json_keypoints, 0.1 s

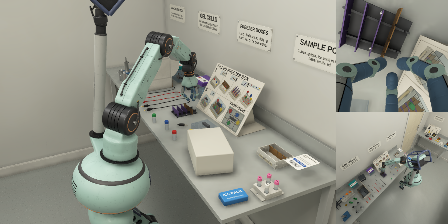R 474 387 98, 11 8 -99, 98 -15 9, 18, tips 0 -17 147, 14 9 147, -14 9 147. Base. Camera -263 -1127 813, 33 84 -43, 93 -38 -4
{"arm": {"points": [461.0, 377.4, 217.4, 455.1, 390.1, 96.7, 492.3, 384.5, 100.2], "thumb": [0.0, -17.3, 146.5], "index": [14.1, 8.8, 146.6], "middle": [-14.2, 8.6, 146.7]}, "base": [0.0, 0.0, 0.000]}

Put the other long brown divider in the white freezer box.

{"arm": {"points": [465.4, 397.0, 199.2, 451.1, 402.2, 78.7, 488.6, 400.7, 80.0], "index": [13.5, 8.3, 145.9], "middle": [-14.5, 8.6, 146.8]}, "base": [0.0, 0.1, 0.000]}
